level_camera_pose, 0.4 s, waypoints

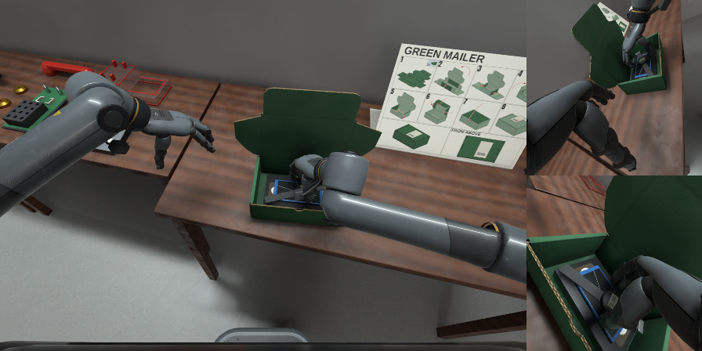R 105 580 379, 0 100 0, -31 0 95, 60, tips 17 8 124, 27 85 124, 6 85 125, -16 85 121. L -183 471 398, 0 100 1, -87 1 -49, 96, tips 17 15 121, 29 -109 122, 6 -109 124, -18 -109 120. Base. Head 0 54. Camera 638, 0 81 58, 100 0 0
R526645345500600500469500595060t500500500i500500500m500500500r500500500 L454618349500600501413501451096t500500500i500500500m500500500r500500500 B500500500 E500500

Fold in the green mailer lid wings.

R527634343500600500469500595058t500502500i500499500m500499500r500499500 L455617350504600499417503444078t500487503i498518502m500518501r502518501
